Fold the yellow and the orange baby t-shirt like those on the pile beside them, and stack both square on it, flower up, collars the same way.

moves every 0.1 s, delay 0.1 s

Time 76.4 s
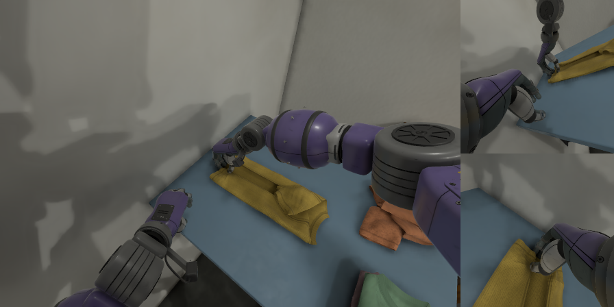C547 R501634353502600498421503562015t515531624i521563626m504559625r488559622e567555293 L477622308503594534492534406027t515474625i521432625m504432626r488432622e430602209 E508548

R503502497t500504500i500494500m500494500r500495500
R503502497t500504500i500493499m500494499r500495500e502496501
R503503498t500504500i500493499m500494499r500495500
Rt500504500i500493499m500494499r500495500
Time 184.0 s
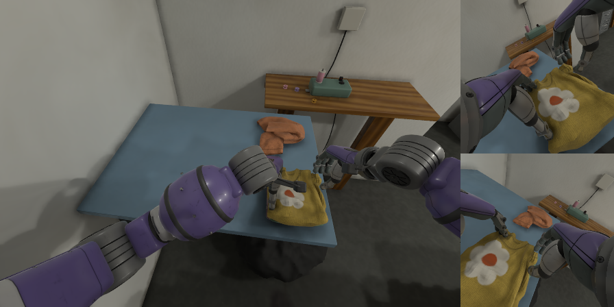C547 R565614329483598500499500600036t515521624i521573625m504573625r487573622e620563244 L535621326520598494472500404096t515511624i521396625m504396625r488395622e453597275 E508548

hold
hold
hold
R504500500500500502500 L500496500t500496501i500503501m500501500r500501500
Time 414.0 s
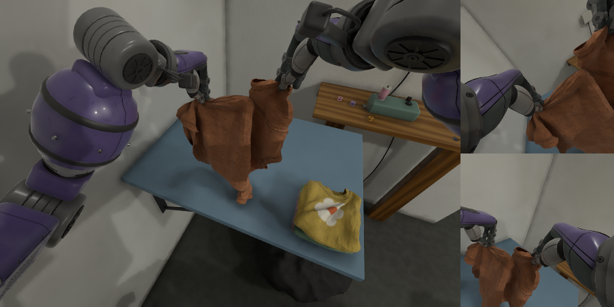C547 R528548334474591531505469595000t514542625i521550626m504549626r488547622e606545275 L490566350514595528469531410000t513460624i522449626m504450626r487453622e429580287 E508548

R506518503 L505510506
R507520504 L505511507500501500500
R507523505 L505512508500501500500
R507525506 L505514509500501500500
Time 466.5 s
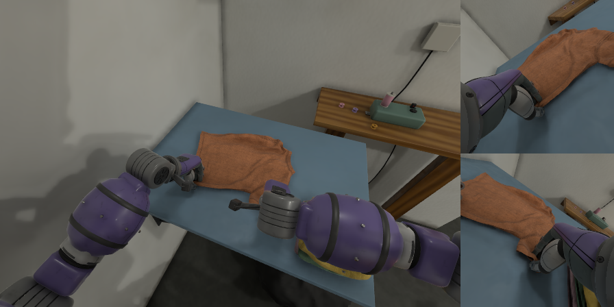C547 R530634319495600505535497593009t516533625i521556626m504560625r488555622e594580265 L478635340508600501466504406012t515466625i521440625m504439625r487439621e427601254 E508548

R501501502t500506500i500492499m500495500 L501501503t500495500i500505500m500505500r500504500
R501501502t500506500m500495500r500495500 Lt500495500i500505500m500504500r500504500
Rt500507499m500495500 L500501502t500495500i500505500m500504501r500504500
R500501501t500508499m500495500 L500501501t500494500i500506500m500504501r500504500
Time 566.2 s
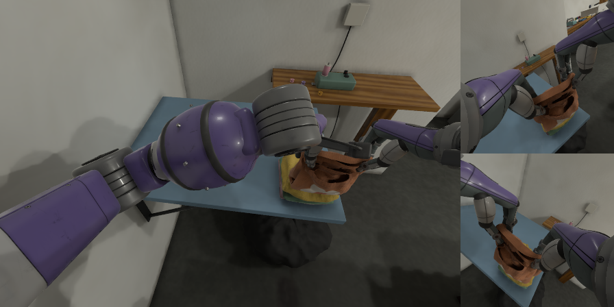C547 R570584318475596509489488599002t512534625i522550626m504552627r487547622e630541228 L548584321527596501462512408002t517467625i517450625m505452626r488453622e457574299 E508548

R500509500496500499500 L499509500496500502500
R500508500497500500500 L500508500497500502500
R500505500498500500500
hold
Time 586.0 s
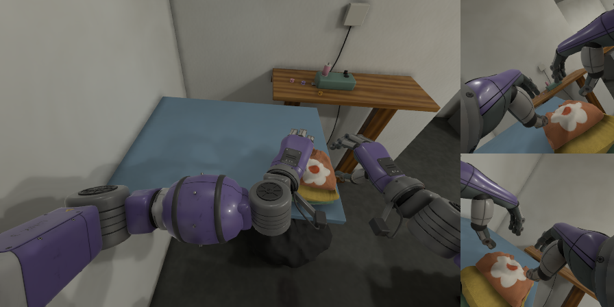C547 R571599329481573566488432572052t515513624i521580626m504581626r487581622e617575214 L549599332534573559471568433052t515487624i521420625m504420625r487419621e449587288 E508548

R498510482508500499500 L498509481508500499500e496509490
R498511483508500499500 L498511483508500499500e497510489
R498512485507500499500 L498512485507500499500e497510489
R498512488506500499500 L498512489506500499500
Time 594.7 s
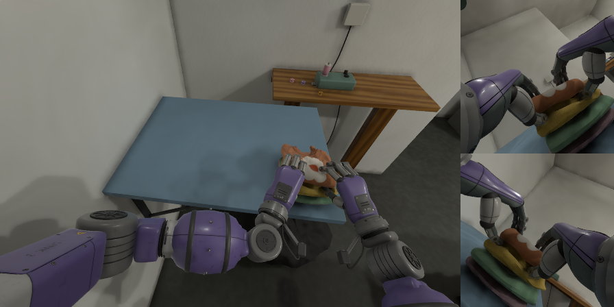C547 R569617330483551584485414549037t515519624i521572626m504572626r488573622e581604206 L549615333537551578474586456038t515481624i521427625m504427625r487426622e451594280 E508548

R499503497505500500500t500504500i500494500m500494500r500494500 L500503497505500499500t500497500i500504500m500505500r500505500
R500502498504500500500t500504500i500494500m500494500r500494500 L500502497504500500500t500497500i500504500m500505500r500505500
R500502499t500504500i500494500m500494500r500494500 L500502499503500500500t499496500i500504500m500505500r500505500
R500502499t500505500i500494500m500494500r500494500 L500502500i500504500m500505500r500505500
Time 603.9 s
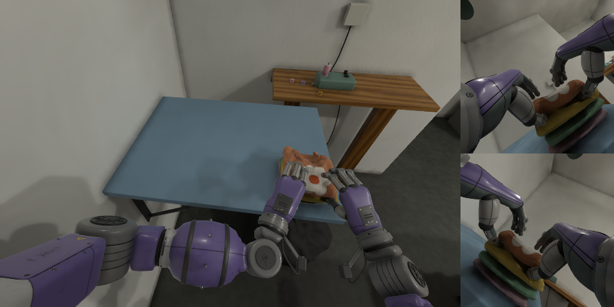C547 R569616325483550585485413548045t515516625i521577625m504577625r488577621e580603200 L548614327537550578474586457045t515483624i521423625m504423625r487423622e450594279 E508548

R500497502498500500500 L500497502498500500500
R500497502498500501500 L500497503498500500500
R501497502497500501500 L500496502498500500500
R501496502497500500500 L501497502497500501500
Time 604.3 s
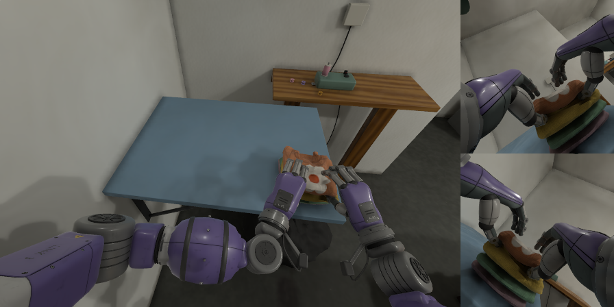C547 R569614325483553583485415551045t515516625i521577625m504577625r488577621e584601201 L548613328537553577474585454045t515483624i521423625m504423625r487423622e450594280 E508548

R500497502497500500500 L501497502497500501500
R500497503 L500497502497500500500
R500497502498500501500 L500498502498500500500
R500498499498500501500 L500498499498500500500
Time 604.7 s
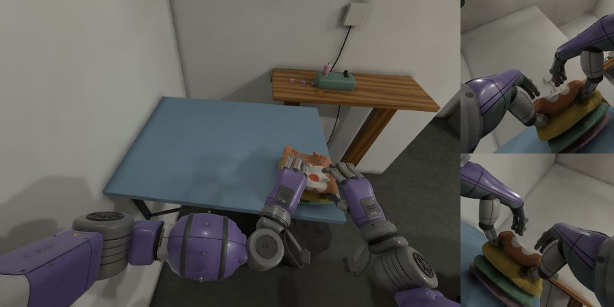C547 R569613326483556581486417554045t515516625i521577625m504577625r488577621e588599202 L548612329536556574473583451045t515483624i521423625m504423625r487423622e449593280 E508548

R500499496498500500500 L500499496
R499500494498500500500 L499500494498500500500
R498500493498500500500 L499500493498500501500
R499499492498500500500 L499499492498500501500
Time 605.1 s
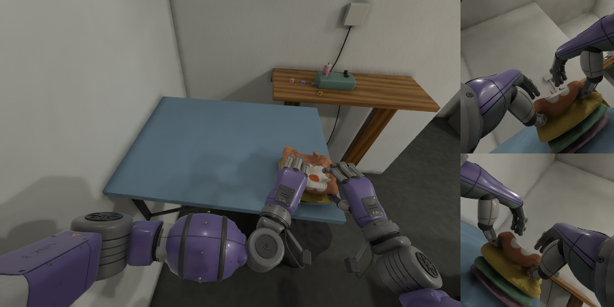C547 R569613325482558579486419557045t515516625i521577625m504577625r488577621e591597200 L548612327536558573473581449045t515483624i521423625m504423625r487423622e449594280 E508548

R499499491498500500500 L499499491498500500500
R499499491498500500500 L499499491498500500500
R499498491498500500500 L498499491498500500500
R499498492498500501500 L499499492498500500500
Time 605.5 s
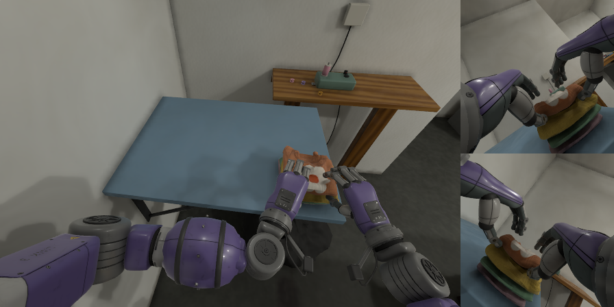C547 R568613321483560578486420559045t515516625i521577625m504577625r488577621e593595197 L548611324536560571473580446045t515483624i521423625m504423625r487423622e448595278 E508548

R499498493 L499498493498500500500e499499501
R500498494499500500500 L500498494
R500498495499500500500 L499498495499500500500
R500499498499500500500
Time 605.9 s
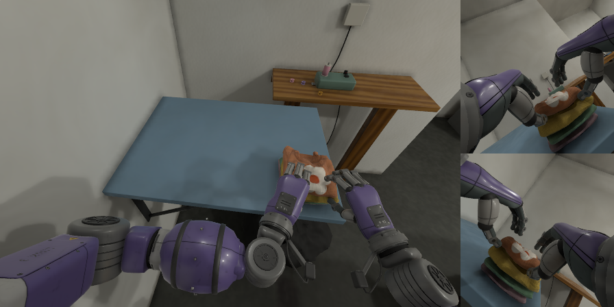C547 R568612318482562576487422561045t515516625i521577625m504577625r488577621e595593194 L547611321536562570473579445045t515483624i521423625m504423625r487423622e447595278 E508548

hold
R499500500
hold
hold
hold
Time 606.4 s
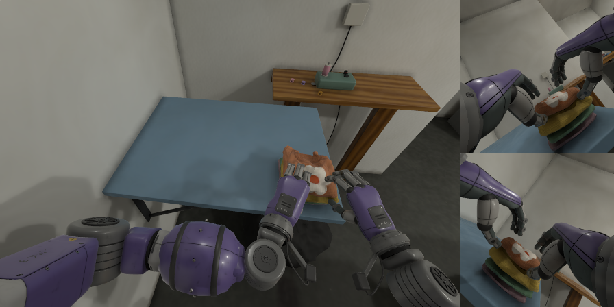C547 R568612318482562576487422561045t515516625i521577625m504577625r488577621e595593194 L547611320536562570473578444045t515483624i521423625m504423625r487423622e447595278 E508548

hold
R501496500499500500500 L500496500499500501500
R501492500498500500500 L500492500498500501500
R501489500497500500500 L501489501497500500500
R501488501497500500500 L501490501496500500500
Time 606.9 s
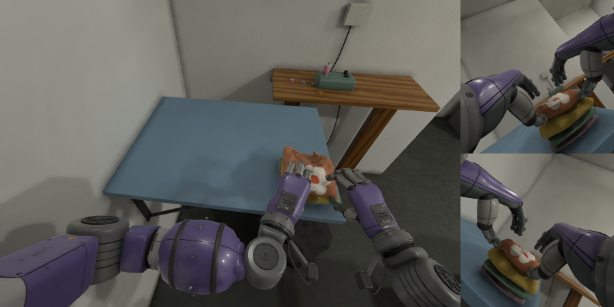C547 R568609317482564574487424563045t515516625i521577625m504577625r488577621e600590195 L547608320536564568472577442045t515483624i521423625m504423625r487423622e447594279 E508548

R500487501497500501500 L500489500496500500500
R500488501497500501500 L500488501496500501500
R500488501496500501500 L500488502496500501500
R501489502496500500500 L501490502495500501500
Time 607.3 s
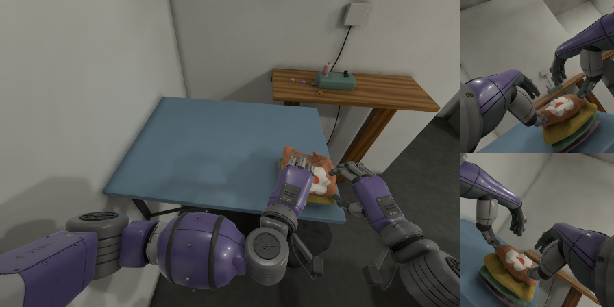C547 R568604318481568571488427567045t515516625i521577625m504577625r488577621e608583198 L547603320535568564471573438045t515483624i521423625m504423625r487423622e448593281 E508548

R501490503495500500500 L501492504494500501500
R500491505494500501500 L501492506493500501500e502492509
R500492509493500501500 L501492510493500500500e502491511
R502492512492500501500e524473527 L502492513493500500500
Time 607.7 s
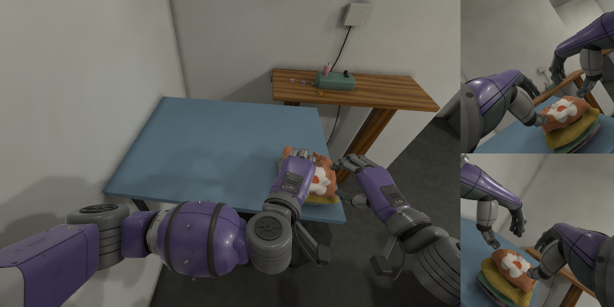C547 R568601320481573565488432573045t515516625i521577625m504577625r488577621e616576205 L548600323534574557471566431045t515483624i521423625m504423625r487423622e448590284 E508548

R503493515491500501500e522471531 L502494516492500501500
R504494517491500501500 L503494517492500501500
R503495519492500501500 L503495518491500501500
R503497519491500501500 L502498518491500501500
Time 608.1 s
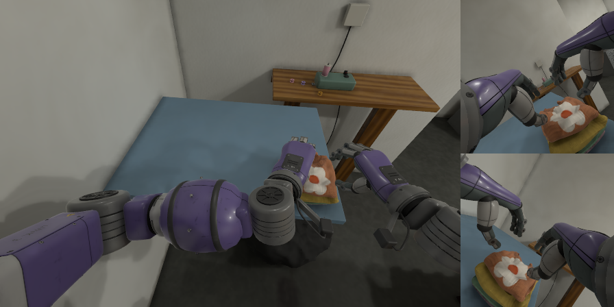C547 R569599326480581556489442581045t515516625i521577625m504577625r488577621e623566218 L549599329533581548470557424045t515483624i521423625m504423625r487423622e450587288 E508548

R503498518491499502500 L502499518492501501500
R503500517491499502500 L503500517491502500500
R502501518492498503500 L503500518491502500500
R502502518492498503500 L503501518491501500500
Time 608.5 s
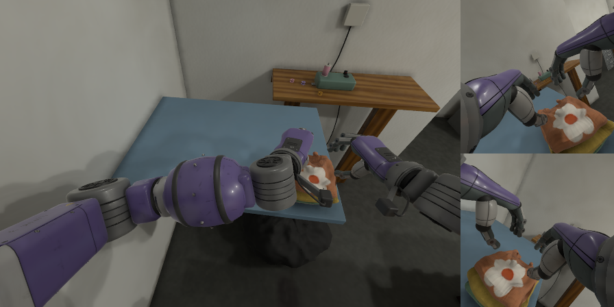C547 R570599332477586546490451587045t515516625i521577625m504577625r488577621e624562225 L550598335534586538468548418045t515483624i521423625m504423625r487423622e451584291 E508548

R502502518492499503500 L503501517492501500500e503489510
R502503517492499502500 L504502516492501499500e503489510
R502504517491498502500 L503503517492501499500
R502505516492498502500 L503503516492501500500
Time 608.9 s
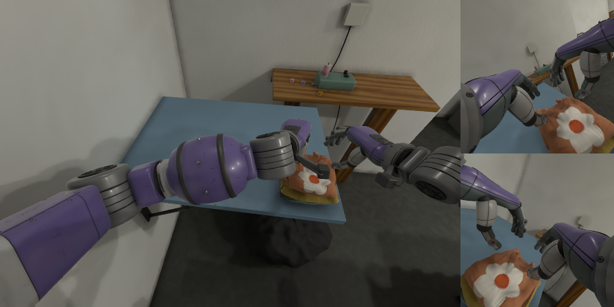C547 R571600340473590533489463592045t515516625i521577625m504577625r488577621e624559237 L551599343535590525467537413045t515483624i521423625m504423625r487423622e453578295 E508548

R502505515493499502500 L503504514493501501500
R502507514493500502500 L503506514493501501500
R502508513494500500500 L502508513495501501500
R502511513495500500500 L502510512496500501500
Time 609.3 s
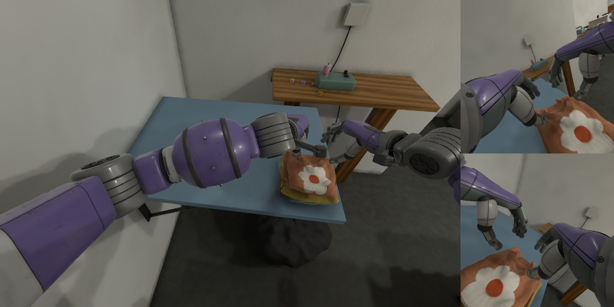C547 R572603346471593524488472595045t515516625i521577625m504577625r488577621e621559244 L553602348534593516465528410045t515483624i521423625m504423625r487423622e455575298 E508548

R502512510496500500500 L502511509496500501500
R501512507496500499500 L501512507496500501500
R500512503 L500512504
R500511501 L500512501499500501500
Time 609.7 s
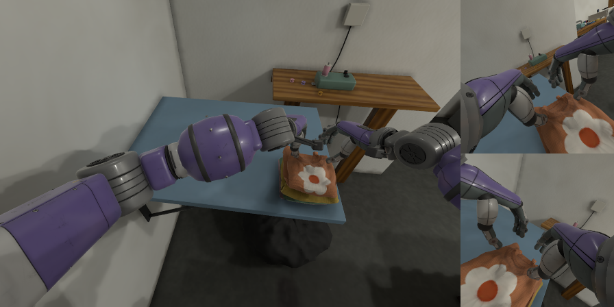C547 R572608349472594519488477597045t515516625i521577625m504577625r488577621e619561248 L553607351533594511465523409045t515483624i521423625m504423625r487423622e458575298 E508548

R500511500 L500511500
R500510500 L500509500
R500509500 L500509500
R500508500 L500508500
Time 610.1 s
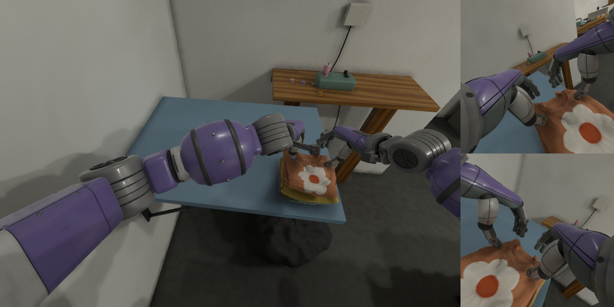C547 R572612349472594519488477597045t515516625i521577625m504577625r488577621e618563248 L553611351532594511465522409045t515483624i521423625m504423625r487423622e458576297 E508548

L500505500
R501502500
hold
hold
hold
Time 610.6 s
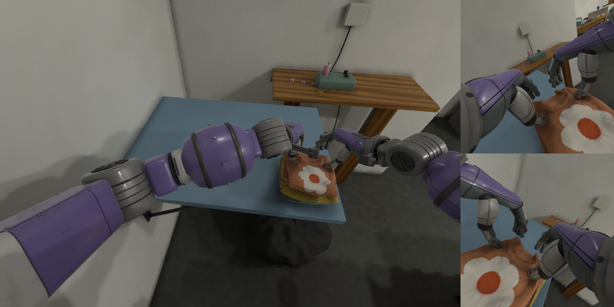C547 R572614349472594519488477597045t515516625i521577625m504577625r488577621e618563248 L553612351532594511465522409045t515483624i521423625m504423625r487423622e458577296 E508548

R500500502 L500500501
R500501503 L500501503
R500501505 L501501505
R500501505e499497506 L501501506
R501501506e498497506 L501501506
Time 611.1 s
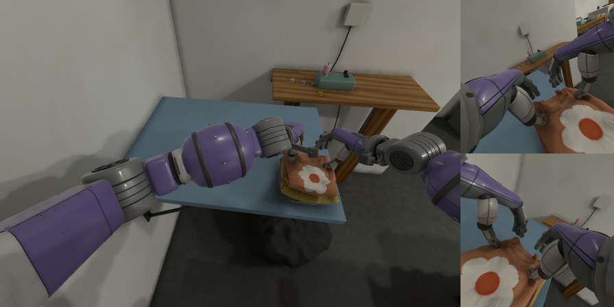C547 R573614350472594519488477597045t515516625i521577625m504577625r488577621e618563250 L553612353532594511465522409045t515483624i521423625m504423625r487423622e459577297 E508548

R501501507 L500501506
R500501507 L501501507
R501502507 L501502507
R501502507 L501501507
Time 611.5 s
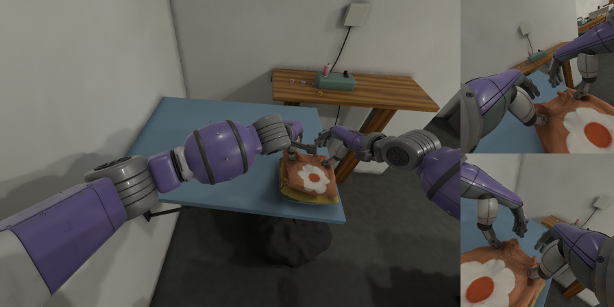C547 R573615353472594519488477597045t515516625i521577625m504577625r488577621e616563252 L554613356532594511465522409045t515483624i521423625m504423625r487423622e461576297 E508548

R501502507 L501502507
R501501506 L501502507
R501501506 L501501506
R501501505 L500500505e501496503
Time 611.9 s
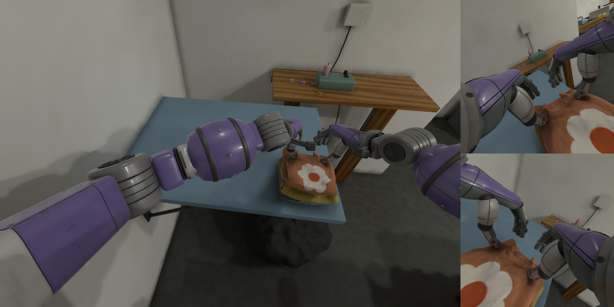C547 R573615356472594519488477597045t515516625i521577625m504577625r488577621e615564254 L554614358532594511465522409045t515483624i521423625m504423625r487423622e462575297 E508548

R501501504 L500501503e500497503
L500501502
hold
hold
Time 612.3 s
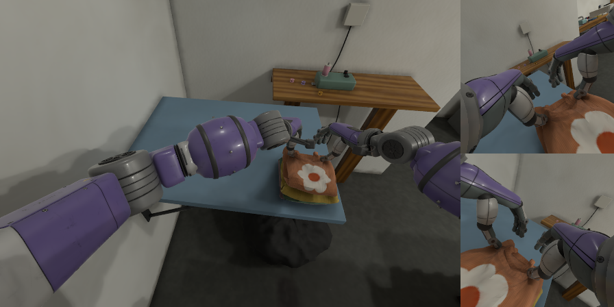C547 R573615357472594519488477597045t515516625i521577625m504577625r488577621e614564255 L554614359532594511465522409045t515483624i521423625m504423625r487423622e462574298 E508548

R500500500
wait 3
L500499500
R500497500 L500497500
R500494500 L500494500
R500491500 L500491499
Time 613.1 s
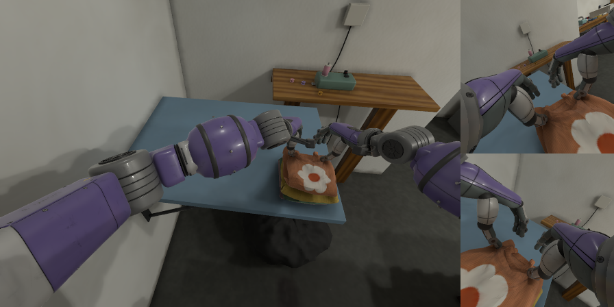C547 R573615357472594519488477597045t515516625i521577625m504577625r488577621e615563255 L554613359532594511465522409045t515483624i521423625m504423625r487423622e462574298 E508548

R499490499 L500490499
R499490498 L500490499
R499491497 L500491498
R499491496 L500491496
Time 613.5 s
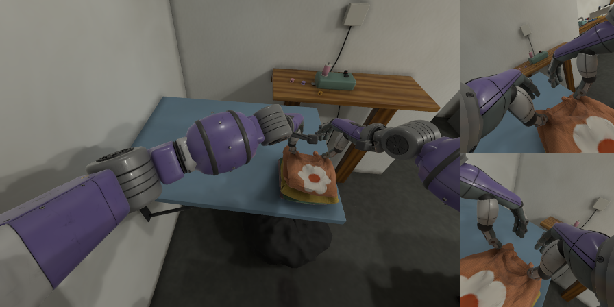C547 R573611357472594519488477597045t515516625i521577625m504577625r488577621e616562254 L554609359532594511465522409045t515483624i521423625m504423625r487423622e461573299 E508548

R499491493 L500491493501500500500
R499492489 L499492489
R498494486501500501500 L498494486501500499500
R498496485 L498497485
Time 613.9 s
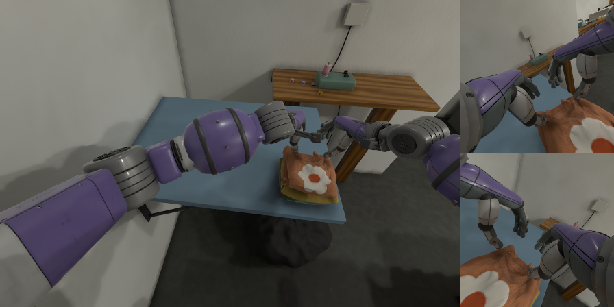C547 R573607353472594519488477597045t515516625i521577625m504577625r488577621e618560251 L554606355532594512465523409045t515483624i521423625m504423625r487423622e459573299 E508548

R498499485 L498500485
R498504486500500500500 L498504485
R498507487 L498507487e495504497
R499509491 L499509491
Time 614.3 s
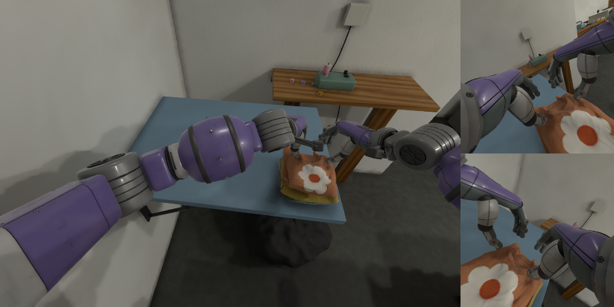C547 R572608347471594520488476596045t515516625i521577625m504577625r488577621e620560246 L553606349533594512465524409045t515483624i521423625m504423625r487423622e457576297 E508548

R499509495 L500509495
R500511498 L500511498
R500511499 L500511499
R500511500 L500511500
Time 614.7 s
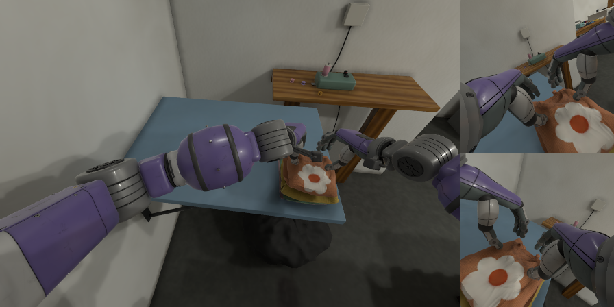C547 R572612345471594520488476596045t515516625i521577625m504577625r488577621e620562245 L553610347533594512465524409045t515483624i521423625m504423625r487423622e456578296 E508548

R500510500 L500509500
R500510500 L500509500
R500508500 L500508500
R500505501t500501500 L500505501
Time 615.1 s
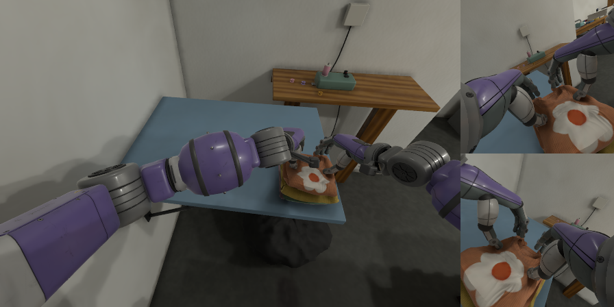C547 R572616345471594520488476596045t515516625i521577625m504577625r488577621e619563245 L553614347533594512465524409045t515483624i521423625m504423625r487423622e457579295 E508548

R501502502 L500502502
R501501504 L501501504
R501501504 L501501504
R500501505 L501501505
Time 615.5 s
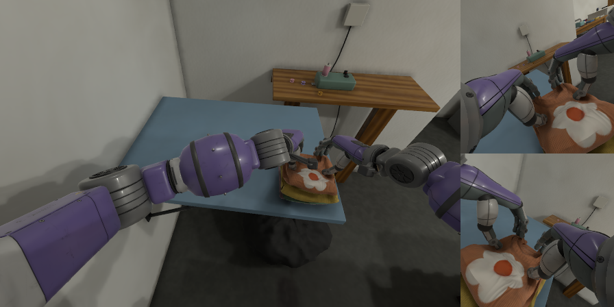C547 R572617346471594520488476596045t515517625i521577625m504577625r488577621e619564246 L553615348533594512465524409045t515483624i521423625m504423625r487423622e457579295 E508548

R500501505t500500499 L500501505
R501501505 L500501506
R501501506 L501501506
R501501506 L501501506
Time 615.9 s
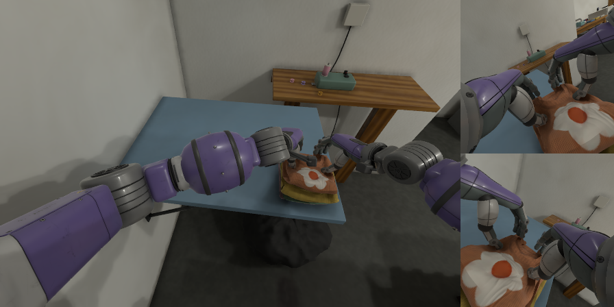C547 R572617348471594520488476596045t515517624i521577625m504577625r488577621e618564248 L553616351533594512465524409045t515483624i521423625m504423625r487423622e458579295 E508548

R501501506 L501501506
R501501506t499501500 L500501506
R500501506 L501501505
R501501505t499501501e499498505 L501501505
